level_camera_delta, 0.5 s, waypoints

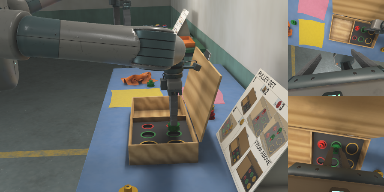R 88 484 1093, 0 100 0, 1 0 -100, 21. L -95 207 1341, 0 100 0, 34 0 -94, 128. Base. Camera 1379, -1 33 94, 100 4 0

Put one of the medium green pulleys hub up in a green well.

R500507499500500500494 L500500500 B500500500
